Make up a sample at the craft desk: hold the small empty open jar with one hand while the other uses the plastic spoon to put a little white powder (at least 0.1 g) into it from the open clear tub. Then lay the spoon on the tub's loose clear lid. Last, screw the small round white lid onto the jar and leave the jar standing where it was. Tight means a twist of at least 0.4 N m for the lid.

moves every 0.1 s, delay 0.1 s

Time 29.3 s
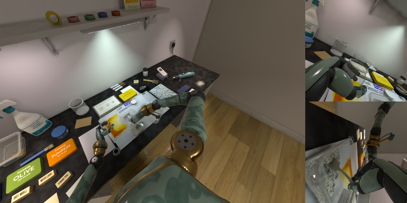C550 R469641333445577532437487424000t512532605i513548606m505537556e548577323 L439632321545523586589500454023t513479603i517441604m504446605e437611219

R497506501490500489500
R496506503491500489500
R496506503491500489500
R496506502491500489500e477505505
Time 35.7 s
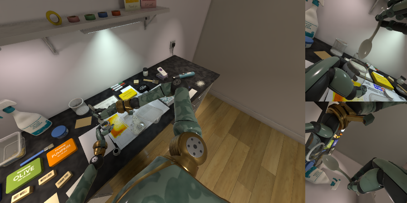C550 R432599320408520535461481410000t512532605i513548606m505537556e529566327 L439632321545523586589500454023t513479603i517441604m504446605e437611219

hold
R500491498498502496500
R502484499496503493500
R512487505494503490500
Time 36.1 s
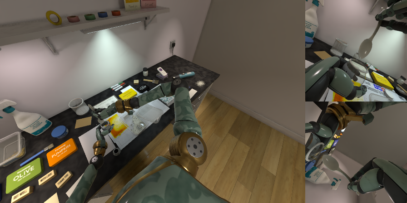C550 R432597320409523536460481410000t512532605i513548606m505537556e530565327 L439632321545523586589499454023t513479603i517441604m504446605e437611219

R524496512493504488500 L501499497
R533504519492504488500t500509498 L504498495501506501500
R539510522492504487500 L507498493502512501500
R541512524492504486500 L508498492502514500500
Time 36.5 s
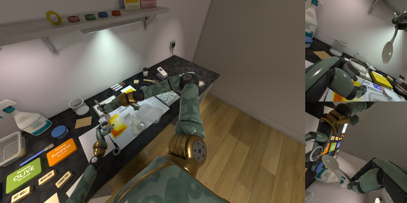C550 R441596326416541537452479415000t512531605i513548606m505537556e537557325 L440632321548522585587500451023t513479603i517441604m504446605e437611219

R541512524492504486500 L509498491501515500500
R542513525492505485500 L509498491501515500500
R542513525492505485500e489476491 L509498491502515500500
R542512525492505485500e481479493 L509497491502514500500
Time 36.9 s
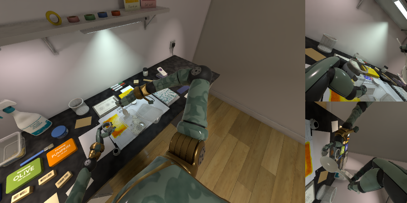C550 R459602337430561535443480421000t511532606i513548606m505537556e541546320 L444631317565521573574502433023t513479603i517441604m504446605e437613216

R541512525492504486500e476487497 L508497492502512500500
R538516523492504486500e476497503 L505498494501508500500
R533520520492504485500
R524528515492505485500
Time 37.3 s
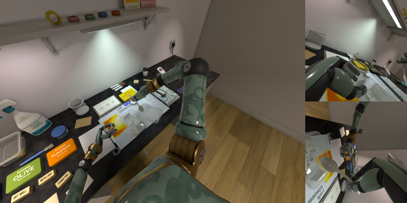C550 R477609349447579531433483427000t511532606i513548606m505537556e534540318 L447631314577519561561503421023t513479603i517441604m504446605e438614217

R516534509492505485500
R511536506492505485500
R508537505492504485500
R508538505492505485500
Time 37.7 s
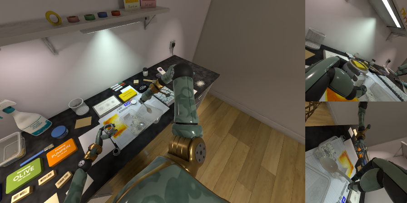C550 R486623354468592523426490434000t511532606i513548606m505537556e525548322 L447631314577520560561503421023t513479603i517441604m504446605e438614216

R509538505492505486500
R508534504493504488500
R507529503494503490500
R504522501497502493500
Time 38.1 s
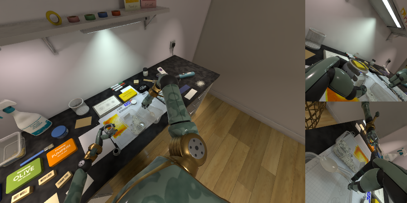C550 R491640357489599512420499440000t511532606i513548606m505537556e517562326 L447631314577520560561503421023t513479603i517441604m504446605e438614216

R502515498499501497500
R501511497t502509497
R501509497t502507498i501494499
R501505497t500502499i500498499
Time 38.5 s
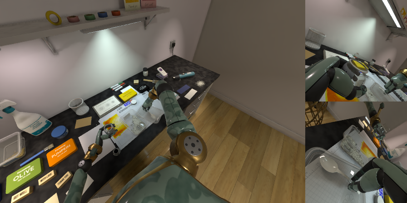C550 R492648357496600508419502441000t512532606i513548606m505537556e515572326 L447631314577520560561503421023t513479603i517441604m504446605e438614216

Rt500499500i500500499
Rt500497500i500501499
Rt500497500i500504500
Rt500497500i499506500
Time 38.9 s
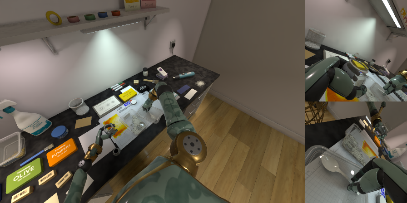C550 R492650357496600509419502441000t512529606i513547606m505537556e515573326 L447631314577519560561503421023t513479603i517441604m504446605e438614216

Rt500490498i499514498m500500503
Rt501493499m500499504
Rt501496499i500508499m500500502
R500499497i500501500m500500502
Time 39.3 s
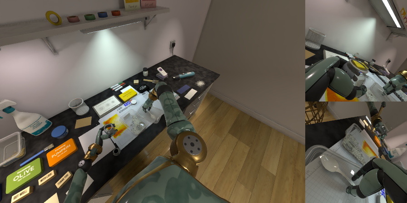C550 R492650357496600509419502441011t512522605i513555606m505537559e515573326 L447631314577519560561503421023t513479603i517441604m504446605e438614216

Ri500498500m500500502
Rm500500502
R501497497t500501500m500500502
R500490498i500499500
